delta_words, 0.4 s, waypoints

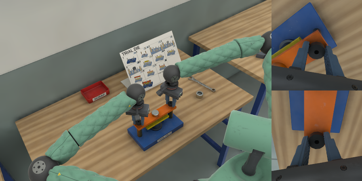R 126 999 964, 0 100 0, -79 0 61, 29. L -51 1000 840, 0 100 0, -98 0 21, 31. Base. Camera 1147, -4 68 73, 100 7 0

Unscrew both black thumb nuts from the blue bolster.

R away 1 ccw 30 close 29 L left 1 away 1 ccw 31 close 31 B500500500
